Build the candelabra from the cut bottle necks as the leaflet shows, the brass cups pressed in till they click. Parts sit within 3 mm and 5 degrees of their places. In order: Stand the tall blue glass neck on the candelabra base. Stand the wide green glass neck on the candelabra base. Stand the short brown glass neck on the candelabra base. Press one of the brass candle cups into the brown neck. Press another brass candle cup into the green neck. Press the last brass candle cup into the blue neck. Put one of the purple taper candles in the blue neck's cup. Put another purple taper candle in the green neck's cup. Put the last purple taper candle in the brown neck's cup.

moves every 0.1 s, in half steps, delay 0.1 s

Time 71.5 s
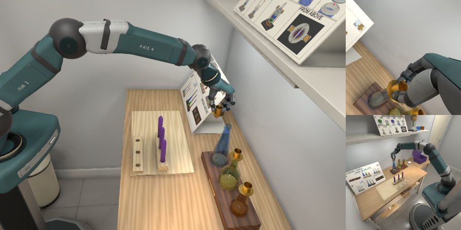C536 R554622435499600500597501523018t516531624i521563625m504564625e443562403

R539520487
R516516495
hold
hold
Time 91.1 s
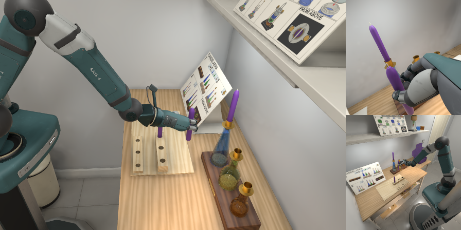C536 R529631426553550568579501438014t515532624i520560625m504560625e421540395

R586444441499512498500
R586446441500512500500
R587446442500512500500
R585448443500510500500
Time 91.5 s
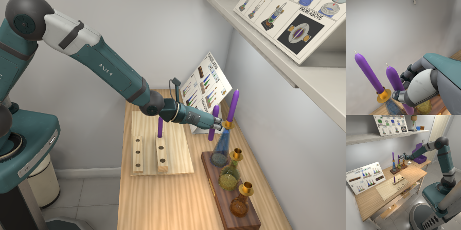C536 R545621416558550564574500432014t515532624i520560625m504560625e423542393

R579456445499510498500
R569470451501508497500
R547496465502506499500
R527516478500504500500
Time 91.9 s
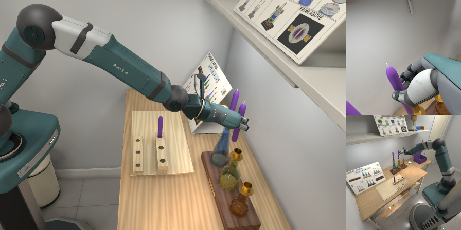C536 R563611405563550560569500427014t515532624i520560625m504560625e431547390

R511516488
hold
hold
hold
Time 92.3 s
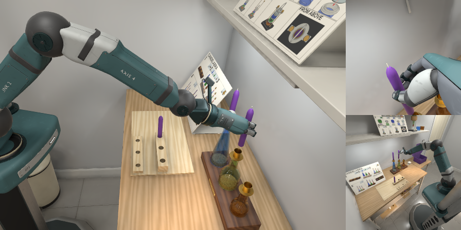C536 R565614403563550559568500427014t515532624i520560625m504560625e433549389

R496510498
R495522496
R495530496
R495532496
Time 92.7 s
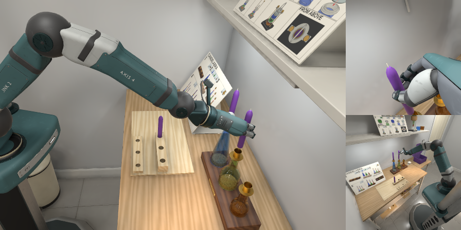C536 R564616402564550559568500427014t515532624i520560625m504560625e433549389

R496532498
R499532498
R500530500
R500526500
